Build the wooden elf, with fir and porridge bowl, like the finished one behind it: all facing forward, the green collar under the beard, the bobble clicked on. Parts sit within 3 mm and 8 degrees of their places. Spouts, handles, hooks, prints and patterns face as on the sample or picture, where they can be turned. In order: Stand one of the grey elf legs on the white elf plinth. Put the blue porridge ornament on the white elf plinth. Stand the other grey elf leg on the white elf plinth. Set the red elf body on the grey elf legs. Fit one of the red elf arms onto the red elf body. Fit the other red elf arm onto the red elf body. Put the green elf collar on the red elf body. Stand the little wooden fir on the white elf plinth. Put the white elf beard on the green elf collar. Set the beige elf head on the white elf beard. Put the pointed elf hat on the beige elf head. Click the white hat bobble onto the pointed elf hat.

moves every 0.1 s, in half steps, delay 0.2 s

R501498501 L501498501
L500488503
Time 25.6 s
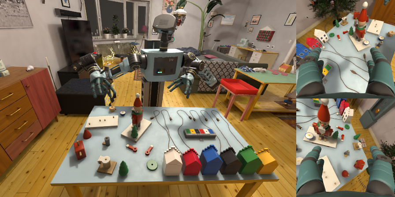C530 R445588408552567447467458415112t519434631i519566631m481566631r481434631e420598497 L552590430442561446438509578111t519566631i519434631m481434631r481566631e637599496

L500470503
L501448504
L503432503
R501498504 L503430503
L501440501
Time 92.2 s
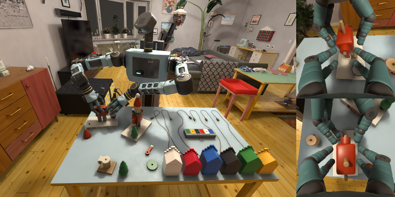C530 R431623421540591505517498401057t518463630i519536631m481536631r481464631e378574489 L444625424423557471481522596039t519527631i519472631m481473631r481527631e554569411

R492430500 L546448514501494499500e534462495
R489408500e499488496 L548416512503486497500e530436496
R487400501e499474490 L535384511506480497500e514416500
R490408501 L521368508509474495500
R493426501 L511360506510468493500
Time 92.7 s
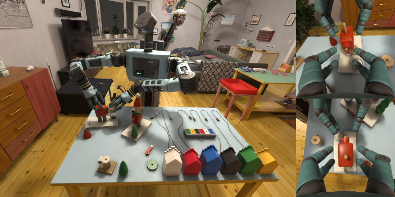C530 R429611421540591505517498401057t518463630i519536631m481536631r481464631e378571488 L452616425425558469476521595039t519527631i519472631m481473631r481527631e559560410

R497446500 L510358502509466492500
R500468500 L524366485510464493500
L545382466510462493500
L569410442511460495500
L588440424514458495500
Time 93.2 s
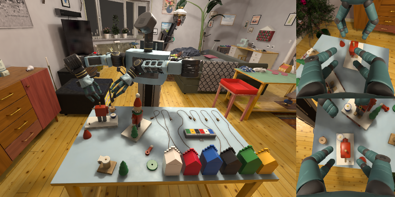C530 R427598421540591505517498401057t518463630i519536631m481536631r481464631e378568487 L455587424437564457456516588039t519527631i519472631m481473631r481527631e559543413

L600468413514456495500
L604484409516456496500
L605494408514454497500
L605496405514454497500e575506517
L605498405514452497500
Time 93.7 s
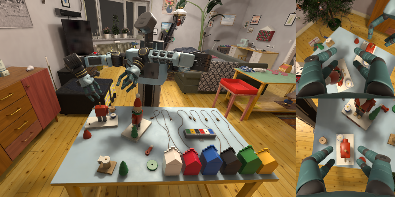C530 R427598421540591505517498401057t518463630i519536631m481536631r481464631e378568487 L474578407454571447431509572039t519527631i519472631m481473631r481527631e575542415

L607498406516452499500
L610500409517452500500
L614500413516454502500
L619498419514454503500
L623498426514454503500
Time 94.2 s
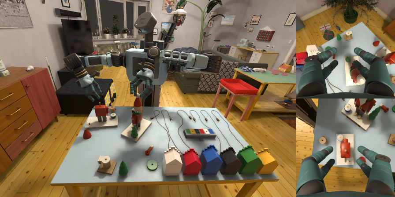C530 R427598421540591505517498401057t518463630i519536631m481536631r481464631e378568487 L497577387473578443411502546039t519527631i519472631m481473631r481527631e590544420

L626498435514454503500
L629500441513456505500e557512537
L630500445513458505500
L633498445511458506500
L633498448511460506500
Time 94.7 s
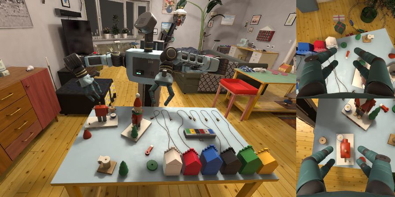C530 R427598421540591505517498401057t518463630i519536631m481536631r481464631e378568487 L523577372488583445401496515039t519527631i519472631m481473631r481527631e602548427

L633500448510462507500
L631500449508464506500
L628500452507466507500
L617498457506472506500
L600498463504476504500
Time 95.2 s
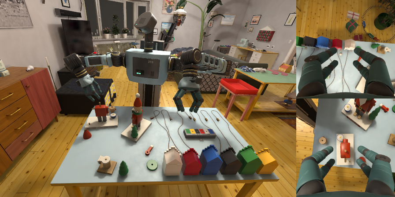C530 R428598421540591505517498401057t518463630i519536631m481536631r481464631e378568487 L554578360499587451402490484039t519527631i519472631m481473631r481527631e611551435

L576498472503484503500
L553498480501490501500
L531498489
hold
hold
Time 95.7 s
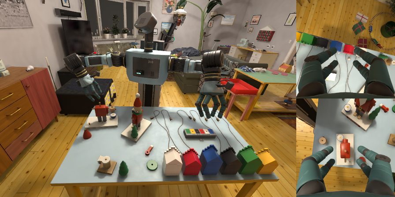C530 R428598421540591505517498401057t518463630i519536631m481536631r481464631e378568487 L570577354502588453405488473039t519527631i519472631m481473631r481527631e613553438

hold
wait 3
L497500503
hold
hold
hold
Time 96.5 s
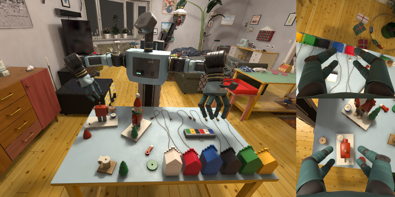C530 R428598421540591505517498401057t518463630i519536631m481536631r481464631e378568487 L571578354502588453405488473039t519527631i519472631m481473631r481527631e614553438

hold
B501501503
B503503513
B505507528
B508510542
B510513554
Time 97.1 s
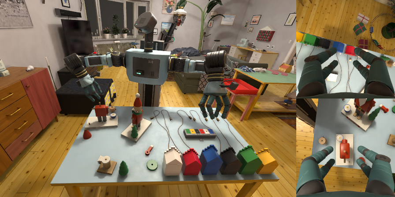C530 R431598417540591506521498402057t518463630i519536631m481536631r481464631e380568480 L577577355504588453406488469039t519527631i519472631m481473631r481527631e617553440

B512516564
B513518571
B513519574
B513518574
B513518572
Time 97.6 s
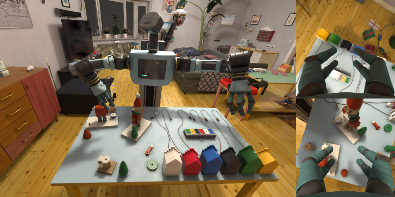C530 R463598394537591516543498410057t518463630i519536631m481536631r481464631e397568444 L619578368515588456416488448039t519527631i519472631m481473631r481527631e637553461

B512516566
B511514558
B509511547
B506509534
B503505519
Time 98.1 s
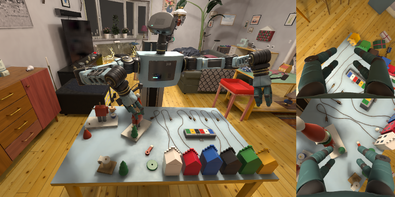C530 R495598381533592523561498421057t518463630i519536631m481536631r481464631e422568414 L653578389524588460429488431039t519527631i519472631m481473631r481527631e652553485

hold
L494496503
hold
hold
hold
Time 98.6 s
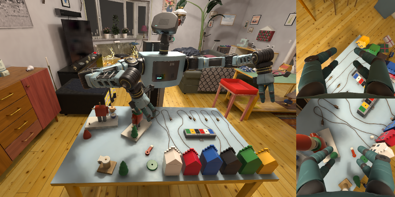C530 R502598379532591525565498424057t518463630i519536631m481536631r481464631e426568410 L659577395526588461432488428039t519527631i519472631m481473631r481527631e654553489

hold
hold
hold
R499504499497508503500
R502512496496520507500
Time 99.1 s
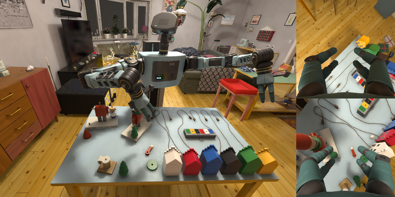C530 R503598379532591525565498424057t518463630i519536631m481536631r481464631e426568410 L660578395526588461432488428039t519527631i519472631m481473631r481527631e653553489

R503520492493536513500
R504526490490548515500
R503530489490558521500
R505530487490564524500
R505530487491568525500
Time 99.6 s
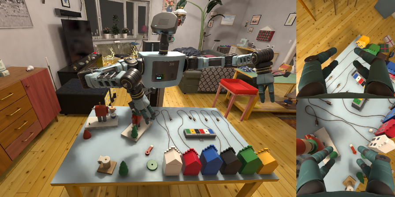C530 R503602377529595514548499412057t518463630i519536631m481536631r481464631e425568411 L660578395526588461432488428039t519527631i519472631m481473631r481527631e654553489

R505528487494568525500
R505528487497568525500
R505526487499568528500
R506526489502568528500
R506526489504568527500
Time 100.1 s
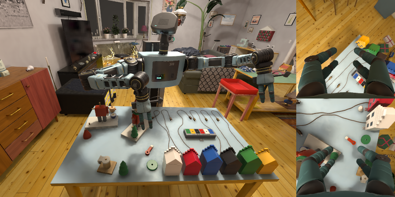C530 R504609374513599499500499400057t518463630i519536631m481536631r481464631e430569407 L660578395526588461432488428039t519527631i519472631m481473631r481527631e654553489

R506526486508568526500e546504467
R505526487509568524500
R503524486512568524500
R503526486514568523500e549500473
R503526486517568520500e546496476
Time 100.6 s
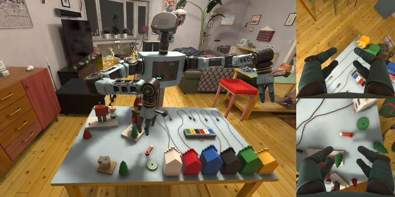C530 R505615371492600504448499415057t518463630i519536631m481536631r481464631e440571400 L660578395526588461432488428039t519527631i519472631m481473631r481527631e653553489

R503526486518568519500e544486477
R503526486521566516500e540490481
R502526484522566515500e536496485
R502528484524568510500
R500528486524568508500
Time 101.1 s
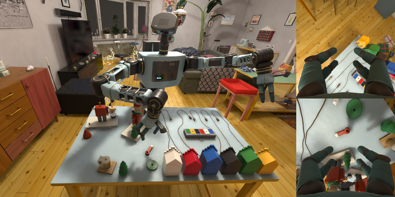C530 R505620368485596523416499446057t518463630i519536631m481536631r481464631e449570395 L660578395526588461432488428039t519527631i519472631m481473631r481527631e654553489

R500530486525568506500
R500532486525566503500
R499536487525566501500
R500538489524564499500
R499540493520556498500
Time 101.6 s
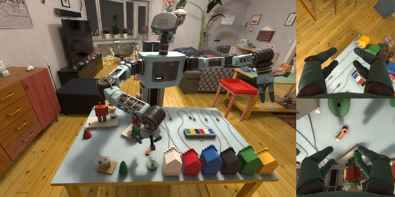C530 R506626365497589546400500494057t518463630i519536631m481536631r481464631e454574394 L660577395526588461432488428039t519527631i519472631m481473631r481527631e653553489

R500542497517542498500
R500540500509526497500
R501536504
R500524506
hold
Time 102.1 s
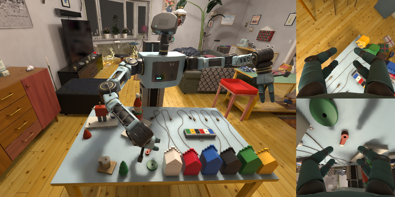C530 R507635364515582555404500527057t518463630i519536631m481536631r481464631e454579395 L660577395526588461432488428039t519527631i519472631m481473631r481527631e653553489

hold
hold
R501518504t500505500i500495500m500495500r500505500
R503538509
R504548513t500505500i500495500m500495500r500505500
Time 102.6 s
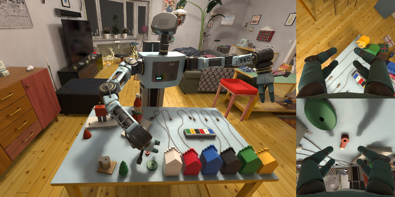C530 R507638364516582555404500528055t518464631i519536631m481536631r481464631e454580396 L660577395526588461432488428039t519527631i519472631m481473631r481527631e653553489

R503544511t500505500i500495500m500495500r500505500
R501528507t500505500i500495500m500495500r500505500
Ri500495500m500495500r500505500
Rt500504500i500496500m500495500r500505500
R500500503t500504500i500495500m500495500r500505500
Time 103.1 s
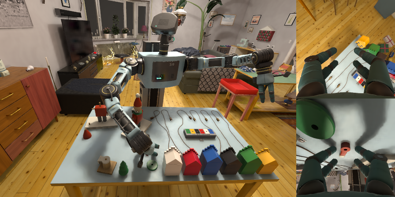C530 R508646366516582555404500528040t518472631i519528631m481528631r481472631e456583396 L660578395526588461432488428039t519527631i519472631m481473631r481527631e653553489

Rt500504500m500495500r500505500
Rt500504500i500496500m500495500r500506500
Rt500504500i500496500m500495500r500505500
Rt500504500i500496500m500495500r500506500
Rt500504500i500496500m500495500r500506500
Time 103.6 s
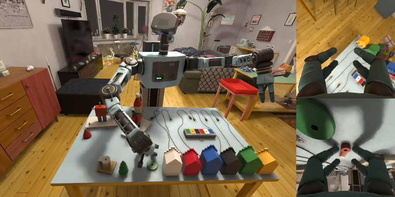C530 R508646366516582555404500528028t518478631i519522631m481521631r481479631e455584396 L660578395526588461432488428039t519527631i519472631m481473631r481527631e653553489

Rt500504501i500496501m500495500r500505500
Rt500504501i500496501m500495500r500506500
Rt500504500i500495500m500495500r500505500
Rt500499500i500500499m500495500r500506500
Ri500500499m500495500r500506500
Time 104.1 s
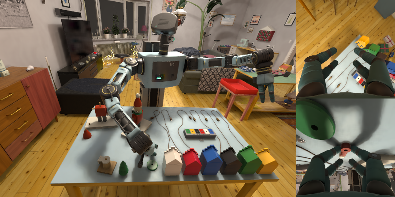C530 R508646366516582555404500528019t518483632i519518632m481514631r481487631e455584396 L660578395526588461432488428039t519527631i519472631m481473631r481527631e653553489

Rm500495500r500506500
Rm500495500r500505500
Rm500495500
R497496503t500507497i500491497m500492496r500509495
R497486503t500520492i500473488m500475485r500526484
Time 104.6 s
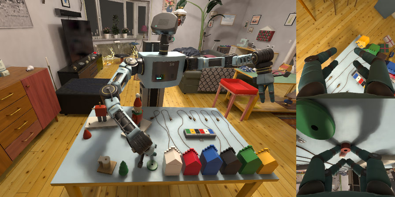C530 R508646366516582555404500528021t518482632i519519631m481508632r481494632e455584396 L660578395526588461432488428039t519527631i519472631m481473631r481527631e653553489

R499470501t500529484i500460474m500463470r500538468
R499444501t500530483i500457469m500461466r500540464e492472494
R499418501t500528484
R499394501r500539465
R500378503
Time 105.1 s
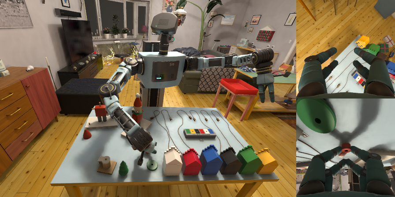C530 R508636366516582555404500528015t518486630i519517631m481506630r481496630e453580396 L660578395526588461432488428039t519527631i519472631m481473631r481527631e654553489

R500370503e492446491
R500370503e496432490
R499382501e500430492
R499400501e503432494 Le500500497
R499424501e506446497 Le500502497
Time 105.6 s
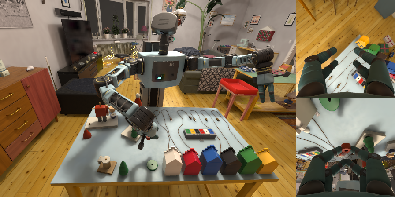C530 R508612366516582554404500528015t518486630i519517631m481506630r481496630e450568395 L660578395526588461432488428039t519527631i519472631m481473631r481527631e654553489

R497448503e504460499
R497470503
hold
hold
hold
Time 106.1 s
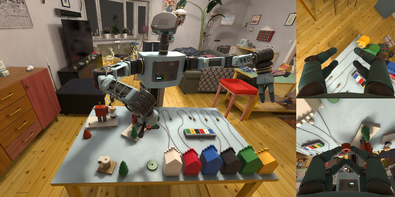C530 R508601366516582555404500528015t518486630i519517631m481506630r481496630e450560395 L660578395526588461432488428039t519527631i519472631m481473631r481527631e654553489

hold
B500499497
Ri500457468 B499498490
B497496479
B496494467
B495492456
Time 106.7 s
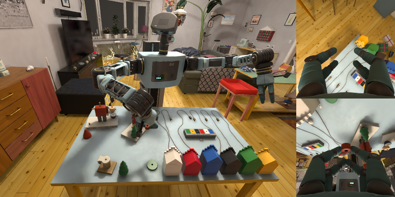C530 R504601366517582555405500531015t518486630i519517631m481506630r481496630e446560397 L656578391524588460430488430039t519527631i519472631m481473631r481527631e652553486

B494491447
B493490439
B492488432
B491487426
B491486422
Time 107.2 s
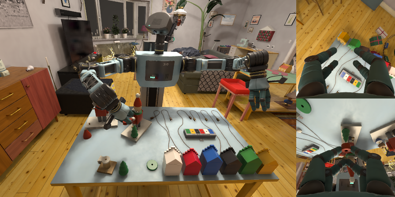C530 R468601377529582549414500552015t518486630i519517631m481506630r481496630e422560417 L622578366515588456416488447039t519527631i519472631m481473631r481527631e642553462

B491486420
B490486419
B490486421
Rt501527485i500456467 B491487424
B492488428
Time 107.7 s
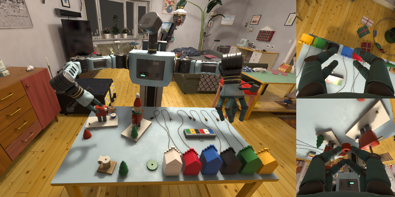C530 R431601398541582540431500572015t518486630i519517631m481506630r481496630e396560453 L577578348503588453405488472039t519527631i519472631m481473631r481527631e619553432

B492489434
B493490442
B494491451
B496493461
B497495472
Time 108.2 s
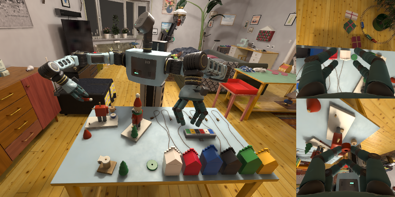C530 R405601425550582529449500586014t519486630i519517631m481506630r481496630e383560486 L535577342492588454401488494039t519527631i519472631m481473631r481527631e596553414

B498497483
hold
hold
hold
hold
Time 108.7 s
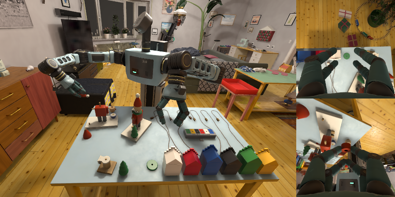C530 R399601432551582526454500589014t519486630i519517631m481506630r481496630e381560494 L525577342489588454401488500039t519527631i519472631m481473631r481527631e589553411

hold
R501496499499496501500 Lt500503500i500498500m500497500r500503500
R504494493498490504500t499526486e509488478 L498498504t500509500i500491500m500490500r500509500
R507500487497472514500e518472466 L488502514500504500500
R509508486495456521500e524464458 L471508528500510500500
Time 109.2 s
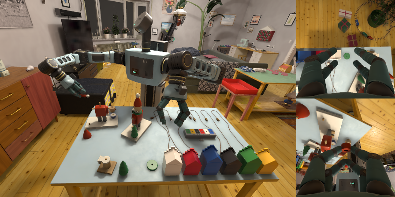C530 R400601431549583527451500587014t519486630i519516631m481506630r481496630e381559493 L525577342489588454401488500049t519533631i519468631m481468631r481532631e589553411

R509516486491442528500e525468460 L446516551501518499500m500497500
R507516487487436529500e522472465 L426520570500526497500
R509516489484434529500 L409524584500532497500
R507516490481434526500 L402524591500538497500
R507516493478432526500 L399526594503542497500
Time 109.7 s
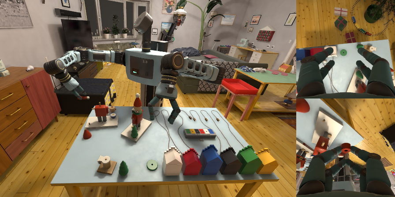C530 R401604428517592535420493559014t518486630i519516631m481506630r481496630e386553486 L511581354484588456402490516056t519536631i519463631m481463631r481536631e588554410

R507516493475432523500 L399526594502546496500
R506514494473432521500 L400528593502548496500
R506514494473434518500 L400528593500548497500e452492476
R504514496470434515500 L402526591500548497500e445494475
R504514496470434512500i501456466 L403526590500550497500e440496475
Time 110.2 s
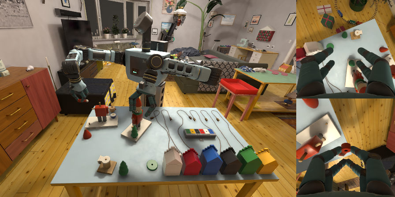C530 R402608426490597520403486520014t518486630i519516631m481506630r481496630e385551488 L492587371474589463411492544056t519536631i519463631m481463631r481536631e580553405

R504514496469432508500 L403524590500550497500
R504514496469432505500 L405526588500550497500
R503514497466432502500 L403526590500548497500
R503514497466434499500 L403526590499548496500
R501514499466434494500 L402526591497548497500
